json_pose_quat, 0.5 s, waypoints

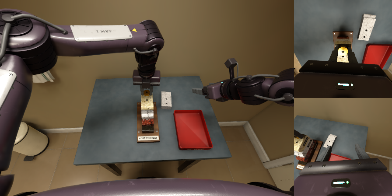R 497 -265 205, 67 23 -70, 32 -95 0, 78. L 524 -17 153, 0 0 -100, -9 -100 0, 29. Base. Head -2 53. Camera 131 -5 635, 60 -2 -80, -4 -100 0
{"right": {"position": [0.497, -0.265, 0.205], "rotation": [0.064, -0.911, -0.150, -0.379], "gripper": 0.078}, "left": {"position": [0.524, -0.017, 0.153], "rotation": [0.000, -0.999, 0.043, -0.002], "gripper": 0.029}, "base": [0.000, 0.000, 0.000], "head": [-0.036, 0.925]}

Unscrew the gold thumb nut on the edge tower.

{"left": {"position": [0.523, -0.017, 0.153], "rotation": [0.001, -0.999, 0.045, -0.001], "gripper": 0.044}}
